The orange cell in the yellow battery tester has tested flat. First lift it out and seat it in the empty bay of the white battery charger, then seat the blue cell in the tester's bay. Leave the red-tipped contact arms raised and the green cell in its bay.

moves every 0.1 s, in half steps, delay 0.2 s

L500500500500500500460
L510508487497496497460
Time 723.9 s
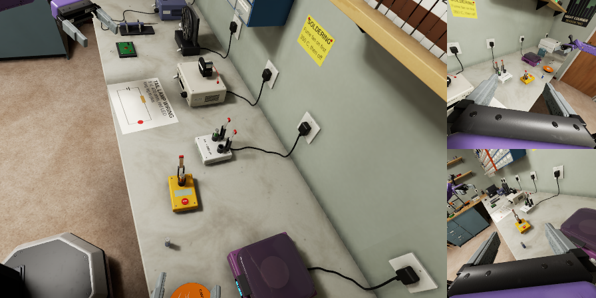C553 R509633271508530595597521485094e433621176 L437612421579529446444499417094e321621419

L525520468496490493460
L544536445493482487461
L559546426490474485500
L567554415488470483500
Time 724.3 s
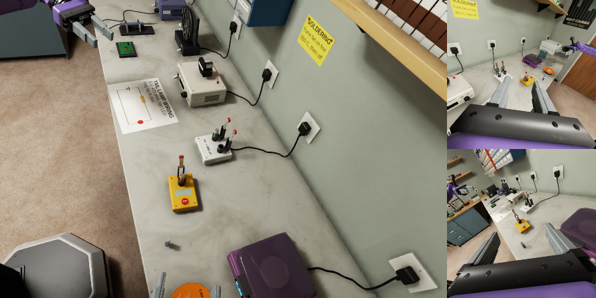C553 R509633272508530595597521485094e433621176 L440614418581526448446498416031e320622418

L567556412488468483500
L556548427491474489500
L538534448494482494500
L526522467497488497500
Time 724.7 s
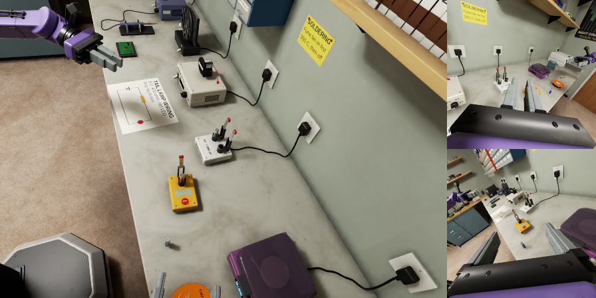C553 R509633271508530595597521485094e433620176 L453624402592513463464497407017e319623417

L518518476499490499500
L516518477499490501500
L516518477499492501500
L518516478499492501500
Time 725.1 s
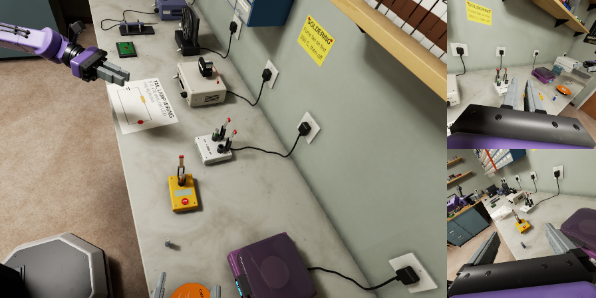C553 R509633272508530595597521485094e433620176 L457628396595512470470496405017e321619419

L518514478499492501500
L514512483500494503500
L511512483500494503500
L511512483500496503500e527452509
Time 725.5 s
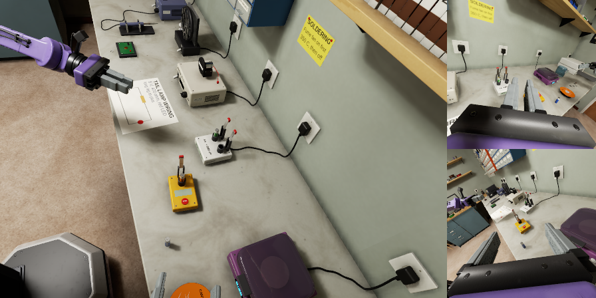C553 R509633272508530595597521485094e433621176 L460630393596513474474495403017e325614421

L512512481500496503500
L512512481500496503500
L512512484499496504500
L511512486499496504500
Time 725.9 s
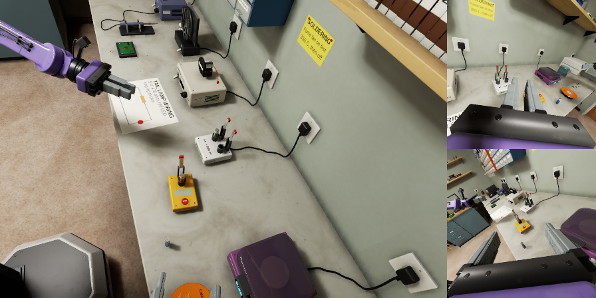C553 R509633271508530595597521485094e433620176 L462632390596514476477494403017e330605423

L511512486499496504500
L511512486500494503500
L511512486500494503500e519520509
L511510486500494503500e516528510
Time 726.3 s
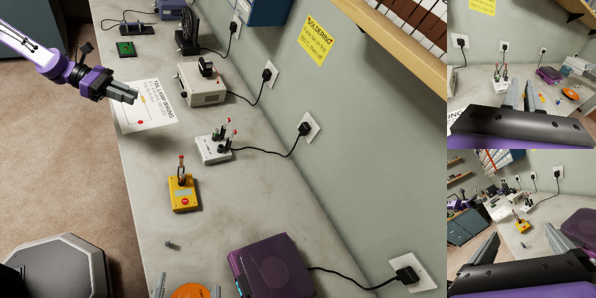C553 R509633271508530595597521485094e433620176 L464635387596517479480493402017e335604425

L512512484500494506500e519548509
L519520474500490511500
L526532464500488517500
L530538457502488521500e562616507
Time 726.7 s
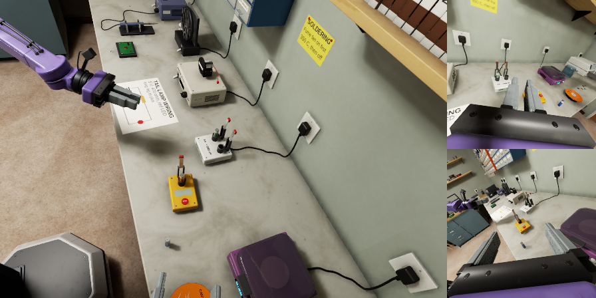C553 R509633271508530595597521485094e433620176 L467637384597520484485492401017e339612427

L534544453505488527500e585608501
L537548444505486532500e614588493
L540552435505484538500e637572487
L541554434505482541500e648554475
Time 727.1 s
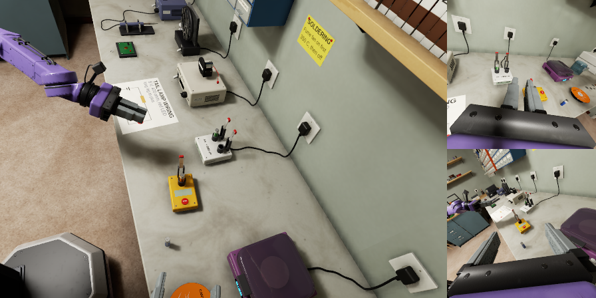C553 R509633272508530595597521485094e433621176 L473644376594534492495492400017e353632428

L542556435504480542500
L542558435504480542500
L541562431504478540500
L544564428504478534500
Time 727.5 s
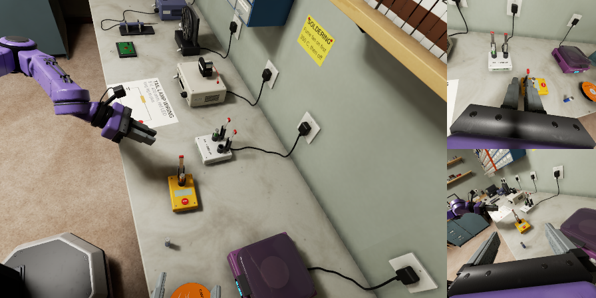C553 R510633271508530595597521485094e433620176 L481654364582557503508495400017e379640422

L540560435503480525500
L533550448503484517500
L519532468502488507500
L508516486500494503500
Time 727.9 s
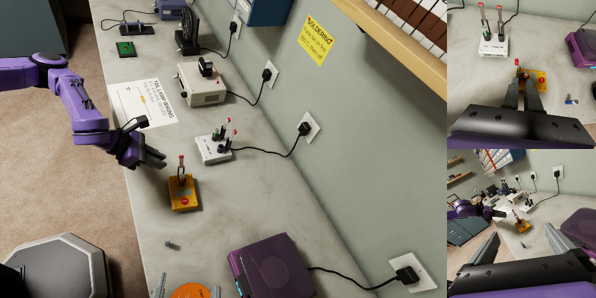C553 R510633271508530595596521485094e433620176 L488664354571569513519499402017e397641413

hold
hold
L500500500
hold
